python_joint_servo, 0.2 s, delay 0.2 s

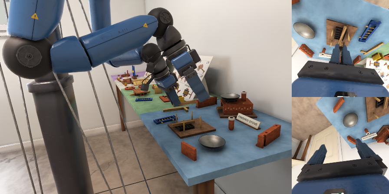R joints -21 -28 134 -14 -82 29, 350 -170 226, 46 -8 -89, 17 99 0, 94. L joints -51 -16 110 -22 -84 65, 327 40 132, 39 10 -91, -23 97 1, 11. Torso joints 845. Base. Camera 154 -698 376, 7 96 -27, 99 -10 -9
right.servo_j([-0.364, -0.483, 2.338, -0.244, -1.438, 0.514])
right.gripper.move(0.094)
left.servo_j([-0.894, -0.283, 1.924, -0.382, -1.468, 1.132])
left.gripper.move(0.011)
torso.move(0.845)
base.move(0.000, 0.000, 0.000)

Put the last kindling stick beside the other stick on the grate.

right.servo_j([-0.364, -0.484, 2.338, -0.243, -1.438, 0.514])
left.servo_j([-0.936, -0.237, 1.671, -0.396, -1.279, 1.249])
left.gripper.move(0.009)
